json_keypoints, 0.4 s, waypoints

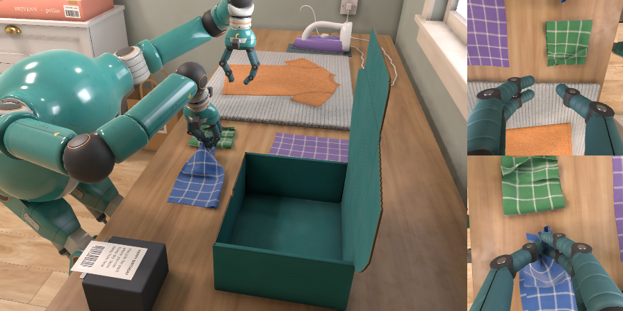R 479 71 829, -6 39 -92, 98 20 2, 0, tips 0 -8 145, 12 1 146, -12 4 147. L 479 279 937, 1 -6 -100, -98 -20 0, 31, tips 0 25 146, 12 -23 146, -12 -23 147. Base. Camera 953 -783 1382, -36 77 -53, 91 42 0
{"right": {"points": [486.3, 23.7, 939.3, 469.3, 69.1, 829.1, 488.9, 73.1, 829.5], "thumb": [0.0, -7.6, 144.8], "index": [11.5, 1.5, 146.5], "middle": [-11.5, 4.0, 146.6]}, "left": {"points": [477.8, 286.5, 1056.4, 454.3, 274.1, 936.7, 503.9, 284.2, 936.6], "thumb": [0.0, 24.6, 145.8], "index": [11.5, -23.0, 146.5], "middle": [-11.5, -23.4, 146.7]}, "base": [0.0, 0.0, 0.000]}

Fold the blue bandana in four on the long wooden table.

{"right": {"points": [474.2, 61.3, 908.9, 460.6, 92.3, 793.4, 480.2, 96.3, 793.9], "thumb": [0.0, 21.4, 125.8], "index": [11.5, -22.2, 131.9], "middle": [-11.5, -19.1, 133.2]}, "left": {"points": [477.7, 286.4, 1056.6, 454.4, 273.9, 936.9, 503.7, 283.9, 936.8], "thumb": [0.0, 24.8, 146.1], "index": [11.5, -22.9, 146.3], "middle": [-11.5, -23.7, 146.8]}, "base": [-0.1, 0.0, 0.000]}
